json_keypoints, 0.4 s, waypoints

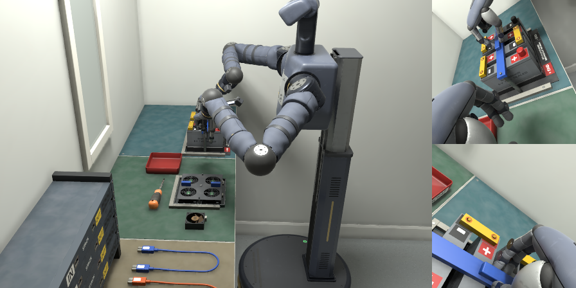R 424 -129 120, 7 0 -100, 100 -6 7, 10, tips 14 33 124, 24 58 125, 6 59 124, -10 42 57, -22 41 52. L 398 131 148, -1 -1 -100, -27 96 0, 27, tips 15 -26 124, 24 -68 125, 6 -67 125, -10 -40 66, -21 -39 60. Base. Camera 339 1644 874, 2 -89 -45, -100 -3 0
{"right": {"points": [415.5, -129.0, 239.5, 409.3, -128.2, 118.7, 439.5, -130.1, 121.0], "thumb": [13.7, 32.8, 123.8], "index": [23.5, 57.5, 125.0], "middle": [5.9, 58.7, 124.3], "ring": [-9.5, 41.6, 57.0], "little": [-21.6, 40.9, 52.0]}, "left": {"points": [398.8, 131.6, 268.2, 391.9, 153.3, 148.1, 404.4, 108.5, 148.2], "thumb": [14.8, -25.8, 123.9], "index": [23.9, -67.5, 125.4], "middle": [5.9, -67.2, 124.9], "ring": [-9.7, -40.0, 65.7], "little": [-21.5, -38.7, 59.6]}, "base": [0.0, 0.0, 0.000]}

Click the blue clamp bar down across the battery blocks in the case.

{"right": {"points": [416.3, -129.3, 243.0, 414.4, -128.7, 122.6, 434.3, -129.9, 123.9], "thumb": [16.0, 46.1, 120.1], "index": [22.7, 52.0, 123.2], "middle": [6.0, 53.0, 122.2], "ring": [-10.5, 42.5, 56.2], "little": [-21.2, 41.0, 51.8]}, "left": {"points": [400.0, 131.5, 268.5, 393.0, 153.2, 148.4, 405.5, 108.4, 148.6], "thumb": [14.9, -25.7, 124.0], "index": [23.7, -68.1, 125.0], "middle": [6.0, -67.1, 125.0], "ring": [-9.7, -40.1, 65.2], "little": [-21.3, -38.6, 59.5]}}
